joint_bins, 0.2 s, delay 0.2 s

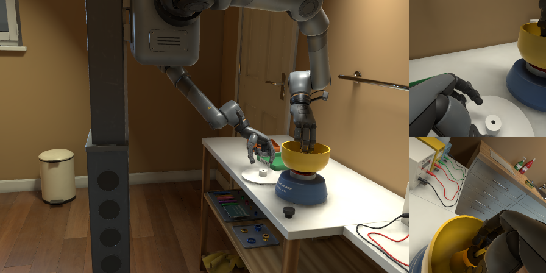R joints 95 13 -128 62 -66 80 -17, 494 -64 926, 0 1 -100, -28 -96 -1, 37, tips 17 20 123, 26 73 125, 6 73 124, -13 40 67. L joints 7 56 -64 100 -7 -16 102, 431 133 820, -7 -54 -84, -100 1 7, 34, tips 17 -12 124, 27 -80 125, 6 -44 75, -13 -40 66. Torso joints 802. Base. Camera -82 -1092 1248, 23 94 -25, 97 -22 3

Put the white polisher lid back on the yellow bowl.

128 129 128 128 128 128 128 81 128 131 128 128 125 128 128 125 128 128 128 128 128 128 128 128 128 128 128 90 128 128 128 128 128 128 128 128 128 128 128 128 128 128 128 128
